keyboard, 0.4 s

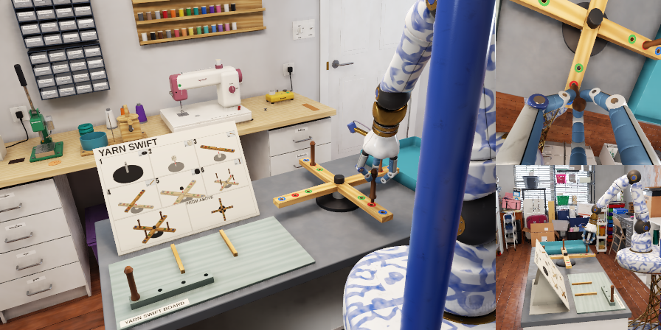R 299 487 933, -3 96 27, 98 -2 19, 9, tips 0 -13 146, 10 5 145, -12 6 145. Base. Camera 641, -3 42 91, 100 8 0

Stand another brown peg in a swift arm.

> f6 w3 x9
